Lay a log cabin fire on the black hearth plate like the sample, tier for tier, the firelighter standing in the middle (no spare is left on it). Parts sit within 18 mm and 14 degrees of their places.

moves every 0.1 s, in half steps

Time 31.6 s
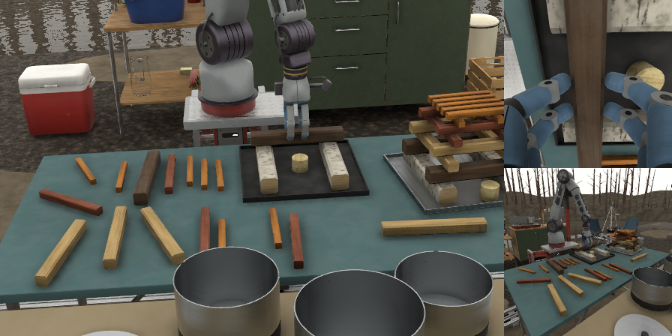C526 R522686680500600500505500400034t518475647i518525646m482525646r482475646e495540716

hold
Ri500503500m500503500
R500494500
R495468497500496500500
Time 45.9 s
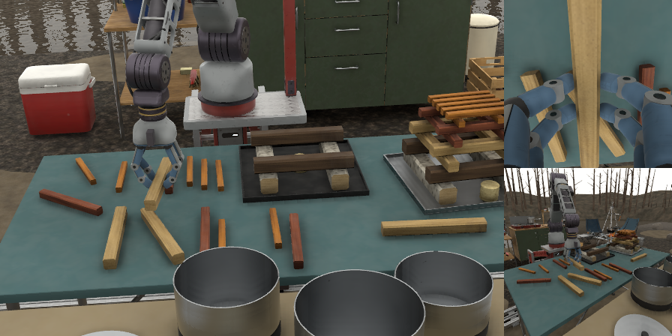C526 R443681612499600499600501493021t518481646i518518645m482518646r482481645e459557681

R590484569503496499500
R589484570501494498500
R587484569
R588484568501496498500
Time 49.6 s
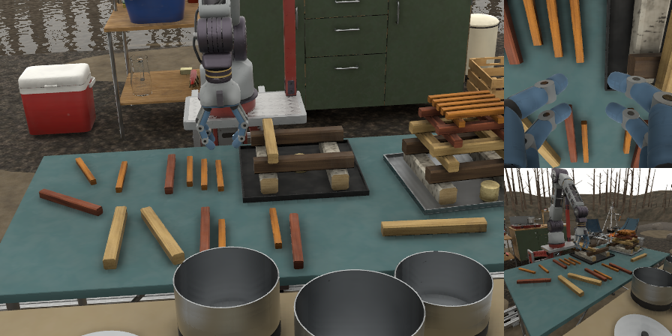C526 R474670634501600500600499503040t518472646i518528647m482527646r482472647e476542704

R415514427
R415514427
R416516428
R416518428
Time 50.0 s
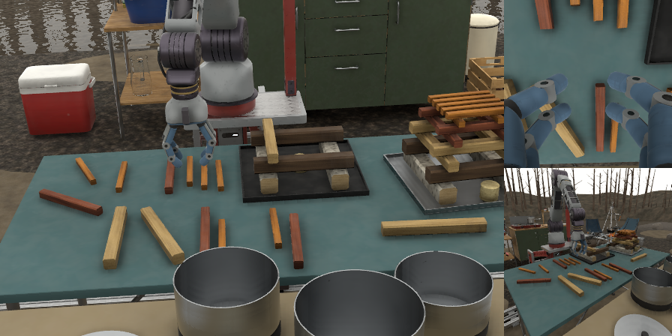C526 R456674618501600500600499504040t518472646i518528647m482527646r482472647e468549691

R416520428
R416522428
R416524428
R416526428
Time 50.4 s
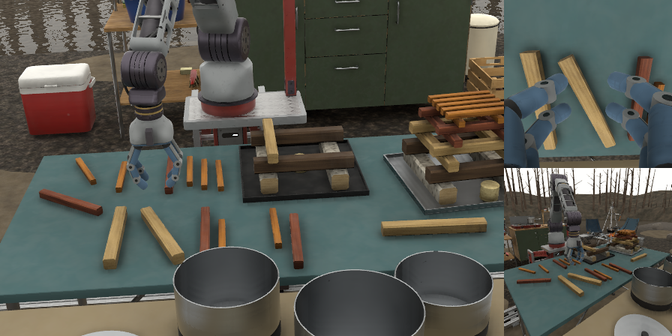C526 R438678603500600500600499503040t518472646i518528647m482527646r482472647e459559678

R416526428
R420530430
R426532436
R441532449
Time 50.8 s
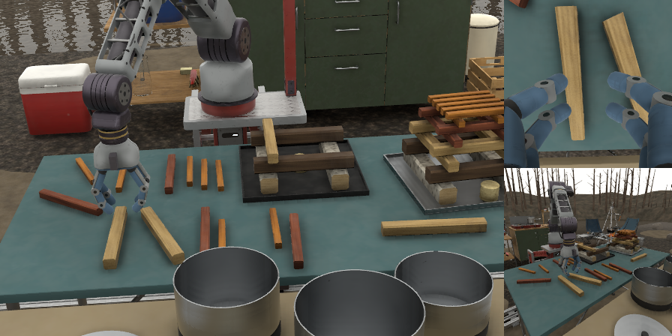C526 R421685588500600500600500503040t518472646i518528647m482527646r482472647e449573666

R459528466
R480518482
hold
R500500500
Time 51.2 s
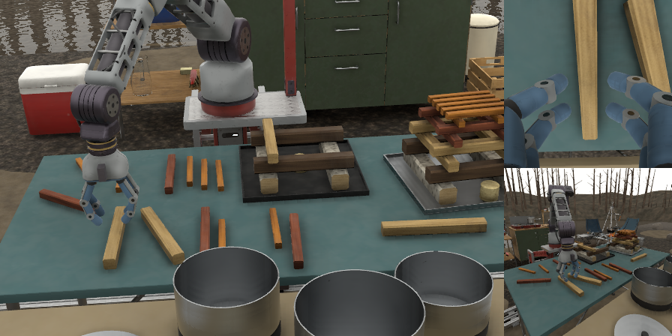C526 R417688585500600500600500503040t518472646i518528647m482527646r482472647e445579662

hold
R500504500
R500524500
R501548503
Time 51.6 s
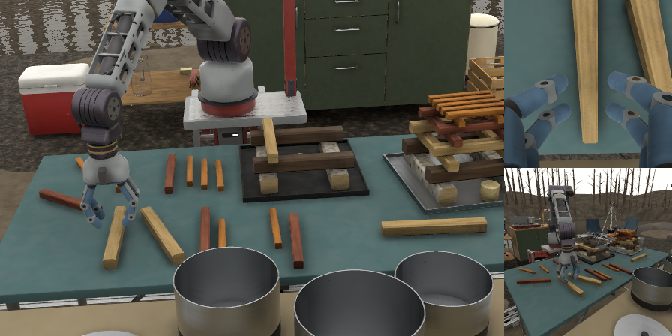C526 R417692585500600500600500503040t518472646i518528647m482527646r482472647e445580662

R501552503
R500538500t500501501i500497500m500499501r500503500
R500524500t500505501i500494500m500496501r500506500
R500514500t500508500i500491499m500492500
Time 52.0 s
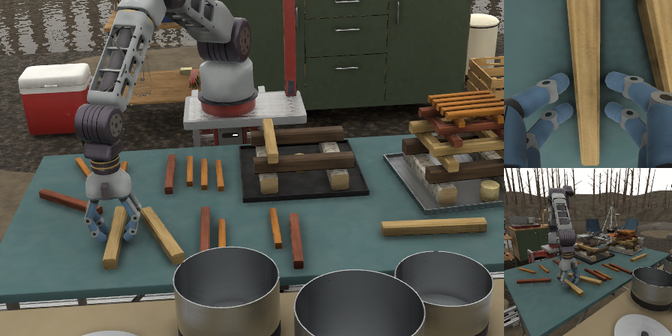C526 R417699585500600500600500503034t518475647i518525647m482526647r482476647e444584659

Rt500506500i500494500m500495500r500506500
R500502500t500506500i500494500m500494500r500506500
Rt500501500i500499500m500499500r500502500
Rt500505498i500493498m500493498r500507498
Rt500510496i500485495m500485495r500514495
Rt500515494i500480491m500480492r500520491
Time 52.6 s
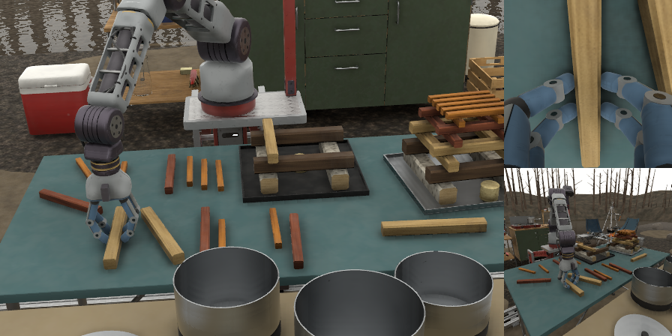C526 R417700585500600500600500503022t518481646i518519647m482519646r482481647e444584659

R502494501r500519492
R509464505t500513495i500481492
R520432513
R546426528i500482493
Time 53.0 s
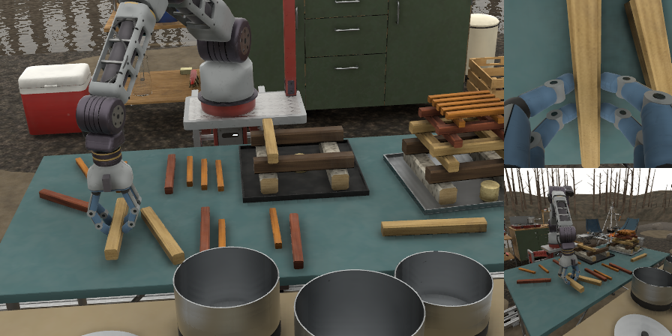C526 R419692587500600500600500503021t518482646i518518646m482519646r482482646e446579662

R571442542
R586452550
R589460554
R591464558
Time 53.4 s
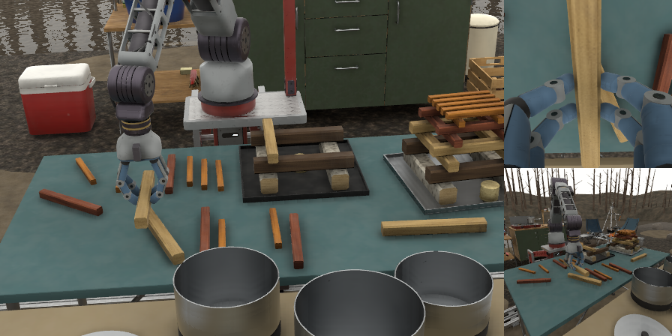C526 R436681597500600499600500503021t518482646i518518646m482519646r482482646e456564672

R592468556
R592470556
R592472556
R592474556
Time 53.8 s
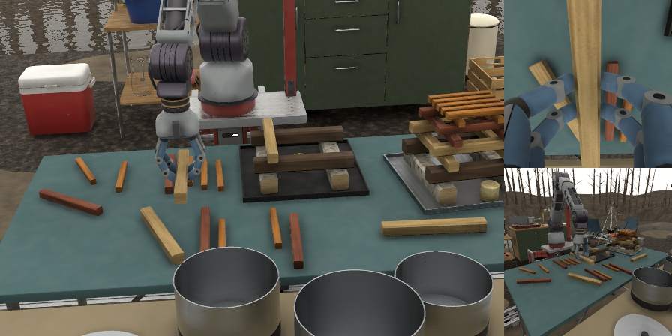C526 R456675609500600499600500503021t518482646i518518646m482519646r482482646e467554683

R592476556
R594478557
R594478557
R594480557
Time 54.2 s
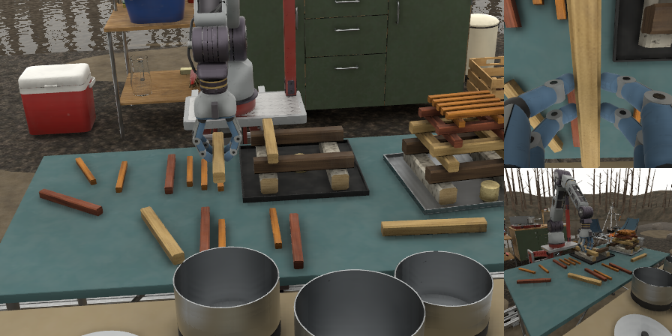C526 R476670621500600499600500503021t518482646i518518646m482519646r482482646e476546694

R594482557
R594486557
R596486558
R596488558
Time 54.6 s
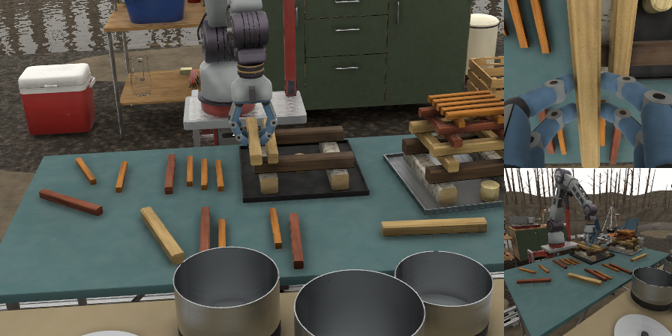C526 R497667634499600499600501503021t518482646i518518646m482519646r482482646e483542704

R593490559
R593494559
R596498558
R597502556
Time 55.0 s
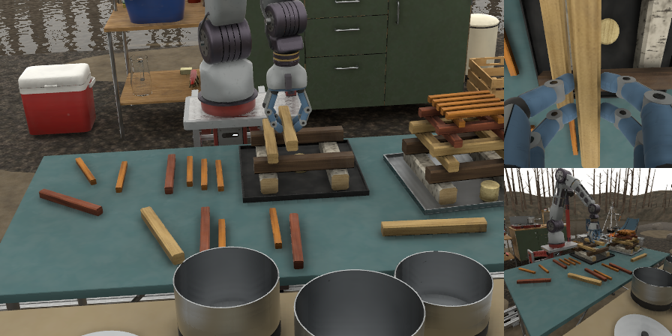C526 R517665647499600499600501503021t518482646i518518646m482519646r482482646e489540712

R594508557
R591520555
R582532550
R557540534
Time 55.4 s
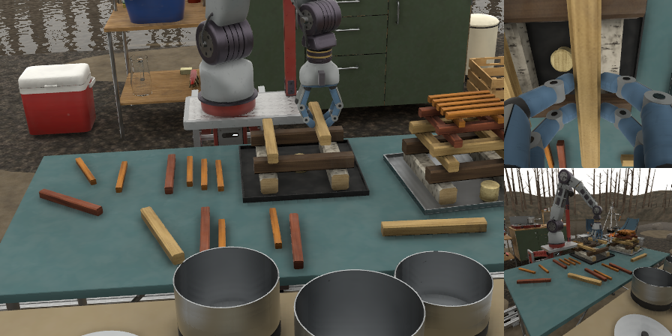C526 R536669658499600499600501503021t518482646i518518646m482519646r482482646e497541714

R531540518
R512526507
hold
R500500500
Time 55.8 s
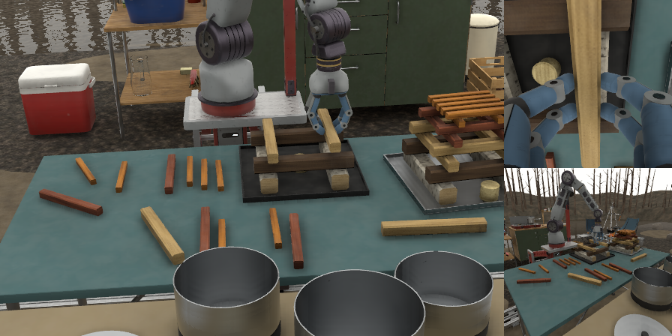C526 R540675661500600500600500503021t518482646i518518646m482519646r482482646e501542711

hold
R500502500
R498514499
R497524501500502500500t500510497i500486495m500486495r500514495
R499524502t500503499i500495499m500495499r500505499
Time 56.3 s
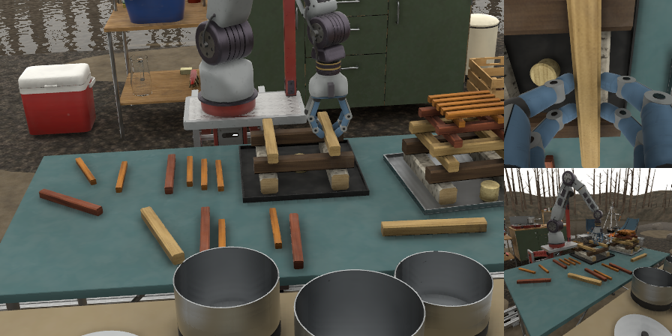C526 R540678661500600500600500503021t518482646i518518646m482519646r482482646e502543710

R500516500t500499500i500501500m500501500r500499500
hold
Rt500499500m500501500
Ri500501500r500499500
Rt500497500i500503500m500503500r500497500
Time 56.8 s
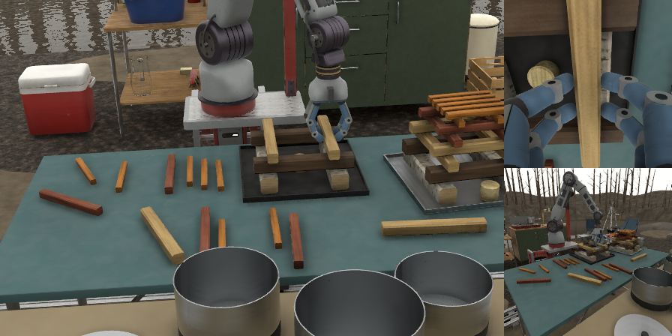C526 R540680661500600500600500503025t518479646i518521646m482521646r482480646e503544708

Rt500494500i500506500m500506500r500494500
Rt500495500i500505500
Rm500503500
R500494500
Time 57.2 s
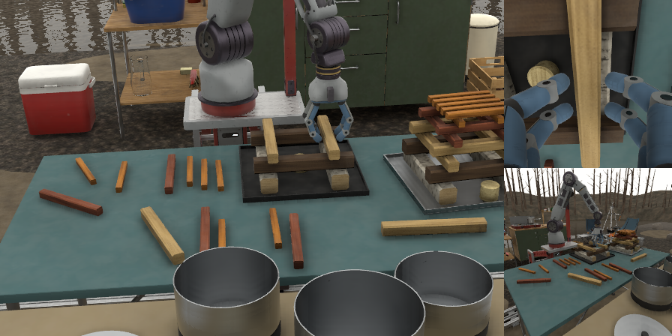C526 R540680661500600500600500503036t518474647i518526646m482526646r482474647e503544708

R497462496500498500500
R487430490500496500500t500498500i500502500m500502500r500498500
R461426471500494500500
R434444450502492501500
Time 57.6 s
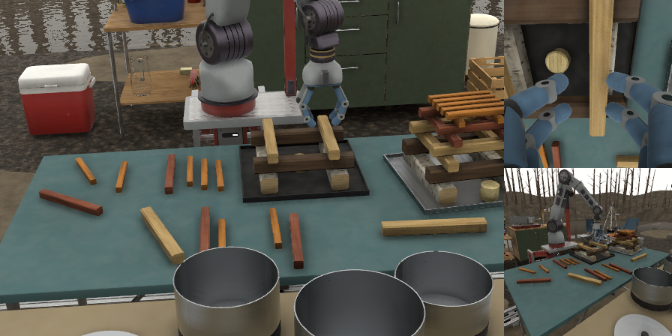C526 R534667657500600500600500506039t518472647i518527646m482527647r482473647e497541714

R417468435500490500500
R410486431500490500500
R409498429499490502500
R411504430499490502500
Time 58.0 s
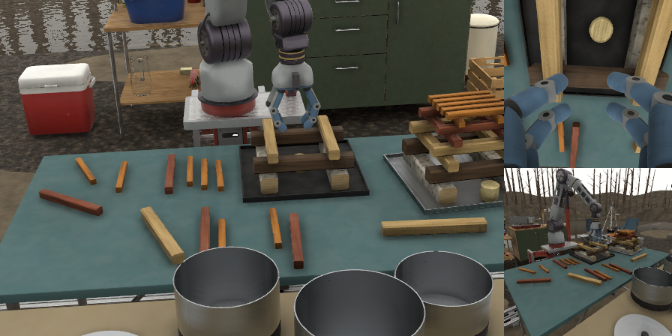C526 R516664642500600500599500514040t518472647i518528646m482528647r482472647e490541711

R410510431499490502500
R410514431499490502500
R411516430499490502500
R410518431499490502500
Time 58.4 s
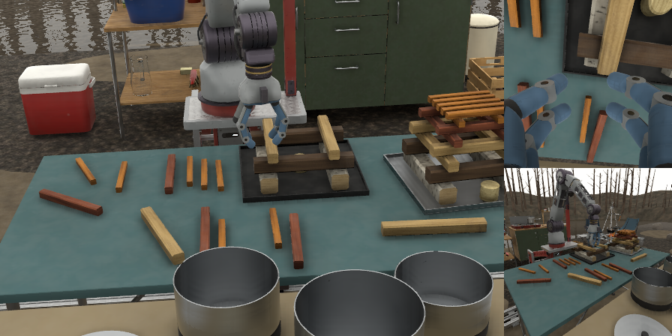C526 R496667627500600500598500521040t518472647i518528646m482528647r482472647e484544700

R410520431499490502500
R412522432500490500500
R413526431500490500500
R413526431499490502500
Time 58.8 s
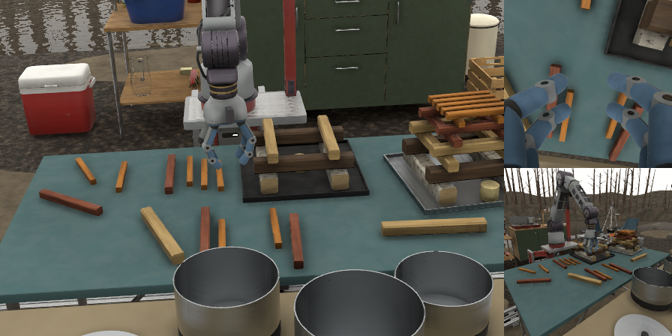C526 R477672612501600501596499528040t518472647i518528646m482528647r482472647e477550688

R413528433499490502500
R413530433497490501500
R413532433497492501500
R413534433499492502500
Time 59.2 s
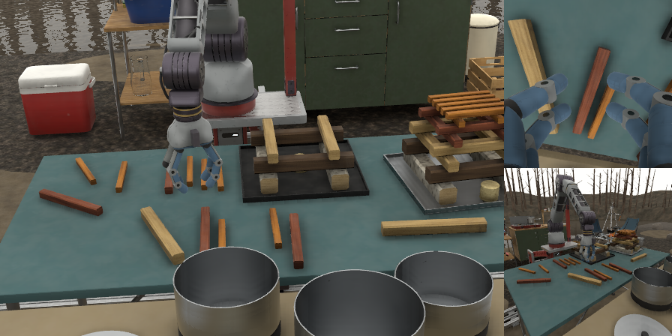C526 R458678598500600500594500535040t518472647i518528646m482528647r482472647e468559676

R417538435499490502500
R423540441500490500500
R439536454500494500500
R458532468499496502500
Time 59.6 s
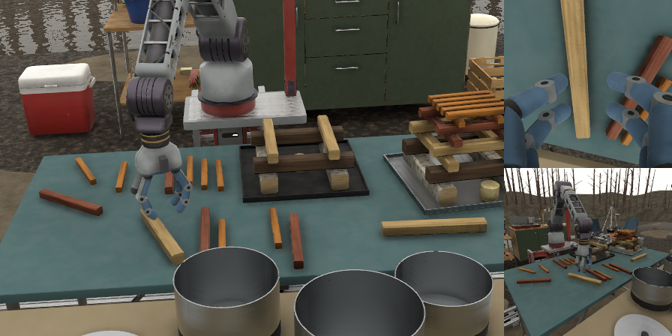C526 R443687586500600501591499540040t518472647i518528646m482528647r482472647e460571664

R479518484
hold
hold
hold
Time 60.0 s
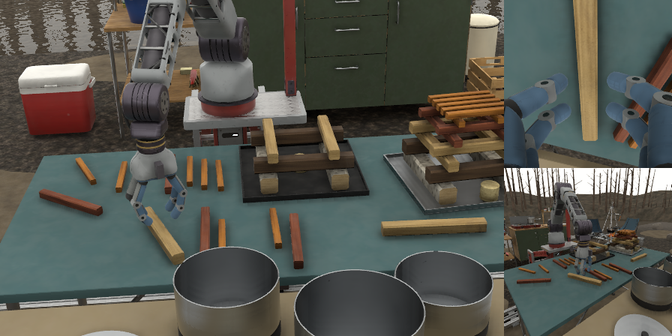C526 R442688585500600500591500541040t518472647i518528646m482528647r482472647e458574663

R503526499
R504548497
R503552499
R500536500t500502500i500499500m500498500r500502500
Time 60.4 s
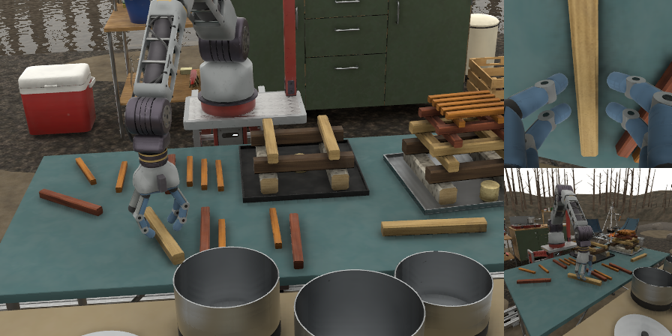C526 R442697585500600500591500541040t518472647i518528646m482528647r482472647e458578660

R500526500t500505500i500495500m500495500r500505500
R500514500t500508500i500492500m500492500r500509500
Rt500505500i500494500m500495500r500505500
Rt500505500i500495500m500495500r500505500
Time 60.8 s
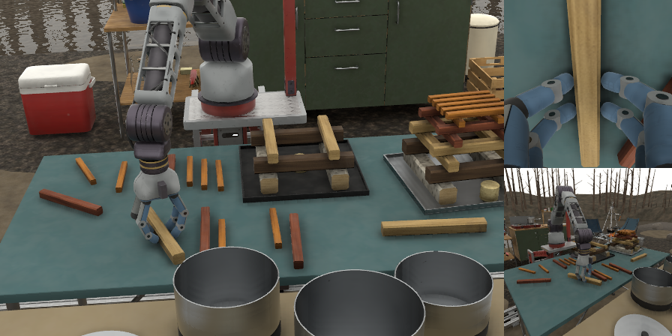C526 R442699585500600500591500541025t518479647i518521646m482521647r482479647e458579659

Rt500502500i500498500m500498500r500501500
Rt500505499i500493498m500492498r500508498
Rt500510496i500485494m500485494r500515494
Rt500514494i500480492m500480492r500520492
R500494500t500513495i500482493m500482493
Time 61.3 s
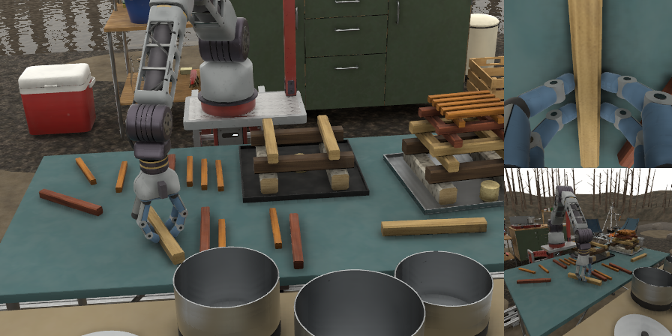C526 R442699585500600500591500541021t518482646i518519646m482519646r482482646e458579659

R505464503500496500500
R516432511498490499500
R541424530498480499500
R565436548500468500500
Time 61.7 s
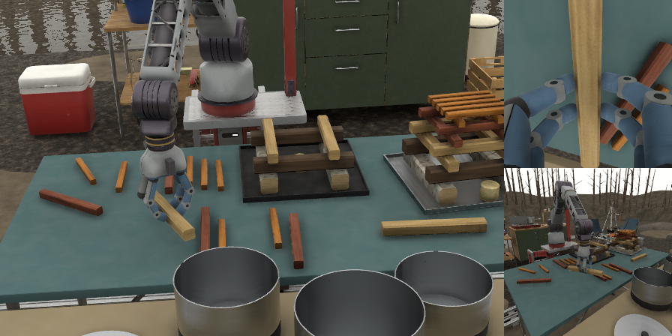C526 R448687589500600499586500551021t518482646i518519646m482519646r482482646e461571664

R580448558502464501500
R585458561502462501500
R587464562501462498500
R587466562501462498500
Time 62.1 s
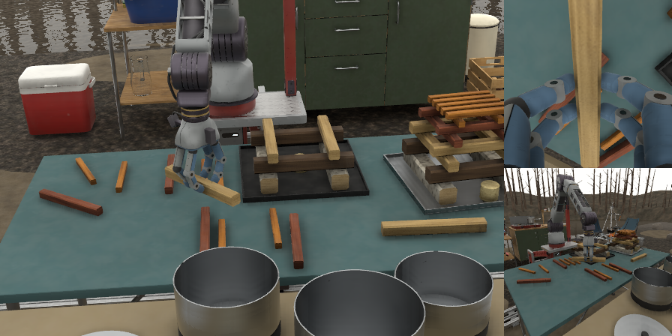C526 R467678603500600499569500573021t518482646i518519646m482519646r482482646e470559676

R587470562500464500500
R588474563500464500500
R587474565503462499500
R587476565503462499500
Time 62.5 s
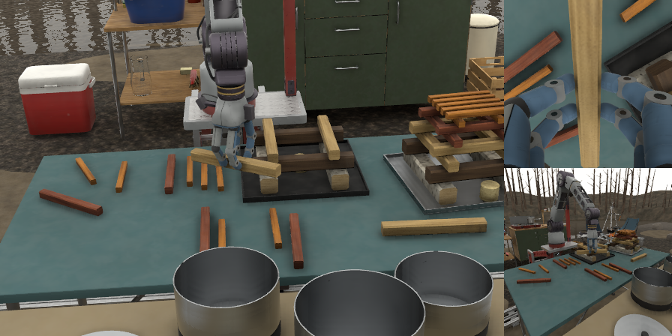C526 R485672616500600500546500589021t518482646i518519646m482519646r482482646e479550688

R590478564501464498500
R590480564501464498500
R590482564500462500500
R588484563500462500500
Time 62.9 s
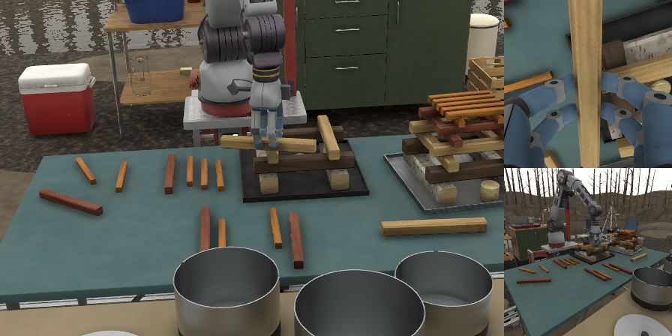C526 R505668630499600499519501598021t518482646i518519646m482519646r482482646e486545699

R587490565501464498500
R583496560501466498500
R567502549501476498500
R547510535503486499500
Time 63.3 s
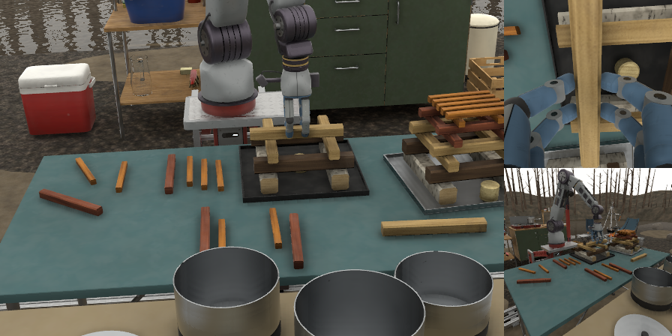C526 R521668642500600500498500600021t518482646i518519646m482519646r482482646e492542707

R524510518
R509504505
hold
hold
R499512497
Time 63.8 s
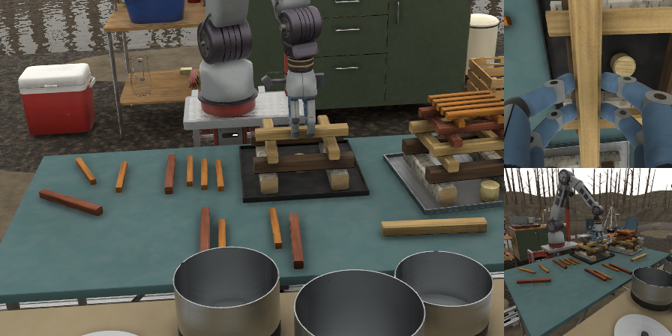C526 R523668643500600500497500600021t518482646i518519646m482519646r482482646e493542707

R499524497500498500500t500509496i500486495m500486495r500514495
R501526498t500503499i500495499m500495499r500505499
R500516500t500499500i500501500m500501500r500499500
hold
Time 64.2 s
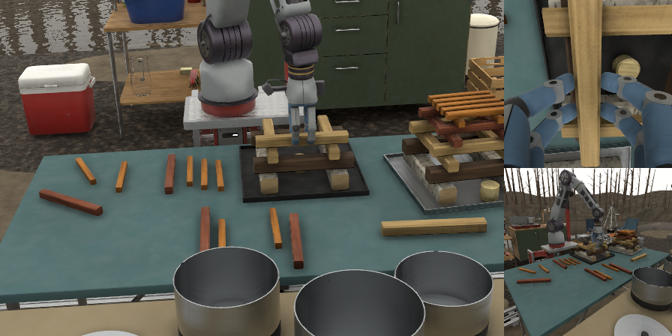C526 R523673643500600501496499600023t518481646i518519646m482520646r482481646e494544704

Rt500499500i500501500m500501500r500499500
R500502500
Rt500497500i500503500m500503500r500497500
Rt500495500i500505500m500505500r500494500
Rt500495500i500505500m500505500
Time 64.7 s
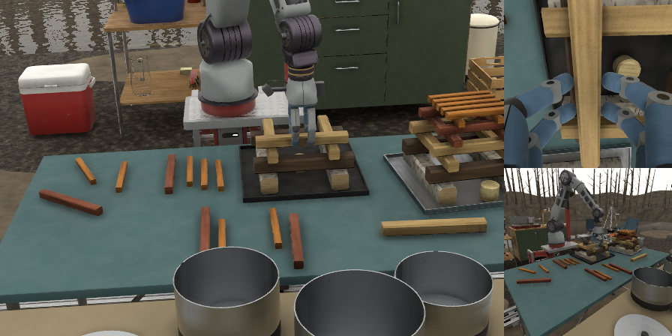C526 R523673643500600501496500600029t518477646i518523646m482523646r482478646e494544703

Rm500503500
R501494498
R507466492
R517440482t500498500i500502500m500502500r500498500
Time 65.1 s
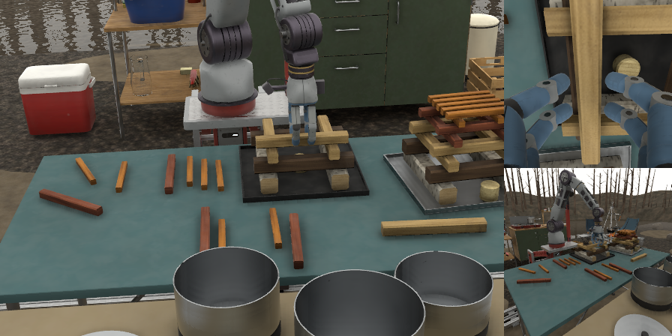C526 R523671642500600501496499600036t518474646i518526646m482526646r482474646e494543705

R541450459
R567478434500502500500
R578502422
R579512420
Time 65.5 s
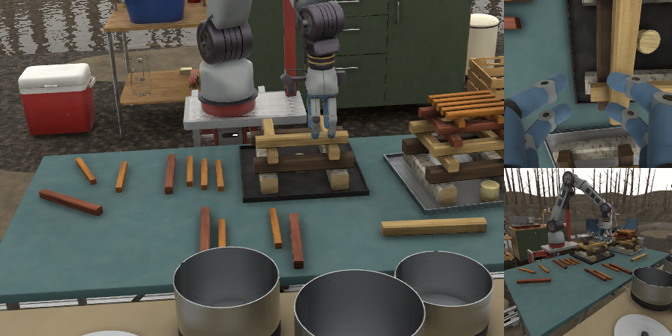C526 R535664630500600501497499600039t518472646i518528646m482527646r482472646e499547698

R579522420498502499500
R576524421
R576526421
R576530421500502500500
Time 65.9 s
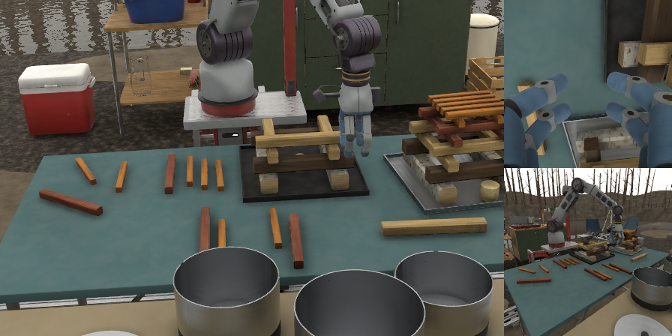C526 R552669613500600500498500600039t518472646i518528646m482528646r482472646e510560684

R577534424
R577534424498502499500
R575536423
R572538424
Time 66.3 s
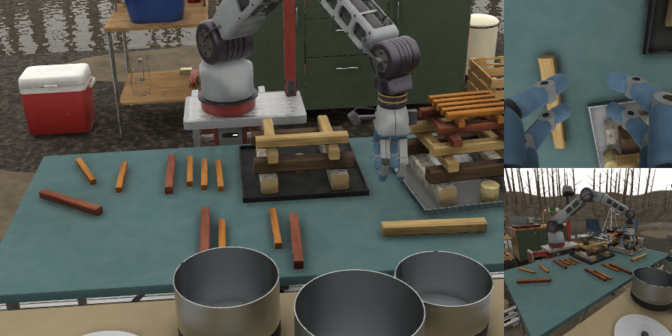C526 R568676597499600501499499600039t518472646i518528646m482528646r482472646e522578670

R570542427498502499500
R569544431
R554542445
R535536462
